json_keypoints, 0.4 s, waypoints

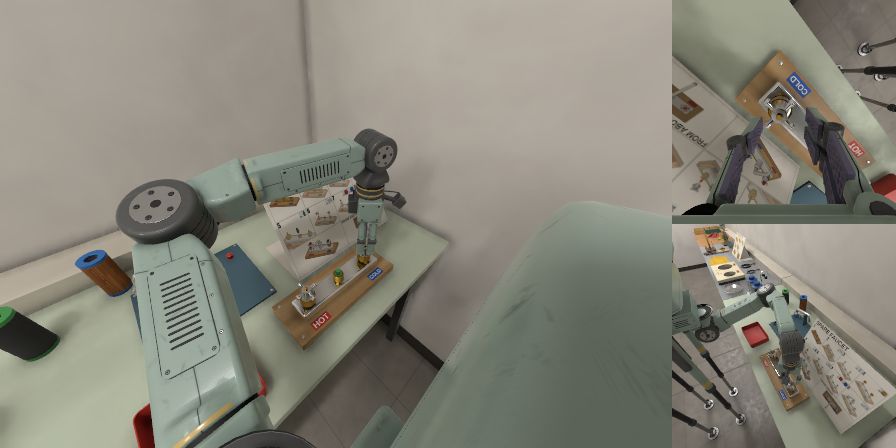R 490 -411 123, 0 0 -100, -73 69 0, 53. Base. Camera 219 -58 535, 57 -53 -63, -68 -74 0
{"arm": {"points": [489.9, -410.3, 242.6, 516.8, -435.7, 122.8, 463.5, -385.5, 122.5]}, "base": [0.0, 0.0, 0.000]}

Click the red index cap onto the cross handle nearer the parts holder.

{"arm": {"points": [561.1, -264.2, 274.8, 592.5, -284.1, 155.0, 531.2, -244.1, 154.6]}, "base": [0.1, -0.1, 0.000]}
